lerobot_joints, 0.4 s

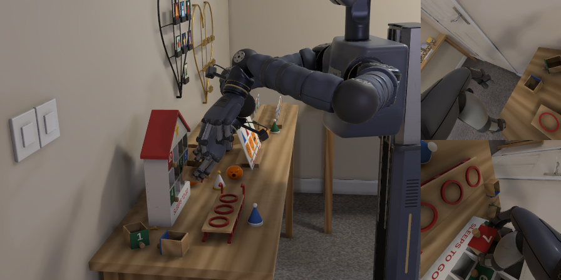R joints 81 3 -92 95 38 -72 7, 538 126 143, 60 -32 -73, 26 94 -20, 46, tips 16 14 124, 24 76 125, 6 74 126, -10 43 56, -22 42 51. L joints 100 65 -86 119 63 -103 93, 501 340 268, 0 0 -100, -70 -71 0, 72, tips 15 -3 124, 24 -90 125, 7 -90 125, -10 -40 66, -21 -39 59. Torso joints 642. Base. Camera 593 1575 667, -6 -96 -29, -100 7 -4
{"right_j1.pos": 81.2, "right_j2.pos": 3.0, "right_j3.pos": -92.3, "right_j4.pos": 94.7, "right_j5.pos": 38.0, "right_j6.pos": -71.8, "right_j7.pos": 7.2, "right_grip.pos": 48, "right_thumb_x.pos": 15.7, "right_thumb_y.pos": 13.7, "right_thumb_z.pos": 124.4, "right_index_x.pos": 23.6, "right_index_y.pos": 75.8, "right_index_z.pos": 125.5, "right_middle_x.pos": 6.4, "right_middle_y.pos": 74.3, "right_middle_z.pos": 125.7, "right_ring_x.pos": -9.9, "right_ring_y.pos": 42.8, "right_ring_z.pos": 55.8, "right_little_x.pos": -21.7, "right_little_y.pos": 41.7, "right_little_z.pos": 50.9, "left_j1.pos": 100.2, "left_j2.pos": 64.8, "left_j3.pos": -86.5, "left_j4.pos": 119.0, "left_j5.pos": 62.6, "left_j6.pos": -103.3, "left_j7.pos": 92.8, "left_grip.pos": 75, "left_thumb_x.pos": 14.7, "left_thumb_y.pos": -3.3, "left_thumb_z.pos": 124.2, "left_index_x.pos": 24.0, "left_index_y.pos": -90.3, "left_index_z.pos": 125.4, "left_middle_x.pos": 6.6, "left_middle_y.pos": -89.8, "left_middle_z.pos": 125.2, "left_ring_x.pos": -9.8, "left_ring_y.pos": -40.3, "left_ring_z.pos": 65.9, "left_little_x.pos": -21.1, "left_little_y.pos": -39.5, "left_little_z.pos": 59.5, "t1.pos": 642.2, "forward.pos": 0.0, "left.pos": 0.0, "turn_left.pos": 0.0}

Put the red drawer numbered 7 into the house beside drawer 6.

{"right_j1.pos": 81.1, "right_j2.pos": 2.4, "right_j3.pos": -92.3, "right_j4.pos": 93.2, "right_j5.pos": 37.7, "right_j6.pos": -71.9, "right_j7.pos": 7.2, "right_grip.pos": 33, "right_thumb_x.pos": 17.2, "right_thumb_y.pos": 32.7, "right_thumb_z.pos": 121.4, "right_index_x.pos": 23.3, "right_index_y.pos": 66.5, "right_index_z.pos": 124.2, "right_middle_x.pos": 6.1, "right_middle_y.pos": 64.9, "right_middle_z.pos": 123.3, "right_ring_x.pos": -10.1, "right_ring_y.pos": 42.7, "right_ring_z.pos": 55.8, "right_little_x.pos": -21.1, "right_little_y.pos": 40.9, "right_little_z.pos": 51.6, "left_j1.pos": 100.2, "left_j2.pos": 64.8, "left_j3.pos": -86.5, "left_j4.pos": 119.0, "left_j5.pos": 62.6, "left_j6.pos": -103.3, "left_j7.pos": 92.8, "left_grip.pos": 75, "left_thumb_x.pos": 14.8, "left_thumb_y.pos": -3.0, "left_thumb_z.pos": 124.3, "left_index_x.pos": 24.0, "left_index_y.pos": -90.3, "left_index_z.pos": 125.4, "left_middle_x.pos": 6.6, "left_middle_y.pos": -89.9, "left_middle_z.pos": 125.2, "left_ring_x.pos": -9.9, "left_ring_y.pos": -40.2, "left_ring_z.pos": 65.6, "left_little_x.pos": -20.8, "left_little_y.pos": -39.5, "left_little_z.pos": 59.5, "t1.pos": 642.2, "forward.pos": -0.1, "left.pos": 0.0, "turn_left.pos": 0.0}
